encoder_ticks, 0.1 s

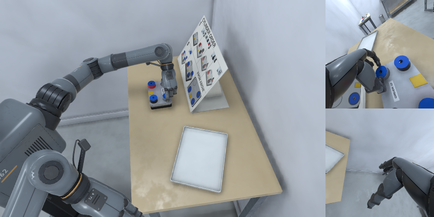R joints 82 44 -46 121 65 -111 82, 505 -3 309, 0 0 -100, 100 0 0, 96, tips 17 -13 122, 29 106 123, 6 107 125, -18 107 121. L joints -27 65 41 91 107 -92 -67, 334 593 51, -2 -6 -100, -64 77 -3, 20, tips 17 -21 108, 26 -70 109, 6 -45 65, -13 -42 58. Torso joints 610. Base. Camera 725 -72 915, -34 53 -78, 89 45 -9
2982,2546,1528,3427,2787,790,2981,96,17,-13,122,29,106,123,6,107,125,-18,107,121,1735,2790,2520,3085,3265,1001,1289,20,17,-21,108,26,-70,109,6,-45,65,-13,-42,58,610,0,0,2048

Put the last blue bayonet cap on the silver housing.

2983,2545,1528,3427,2787,790,2981,96,17,-13,122,29,106,124,6,107,125,-18,107,121,1735,2790,2520,3085,3265,1001,1289,16,17,-24,107,26,-68,109,6,-45,65,-13,-42,58,610,0,0,2048
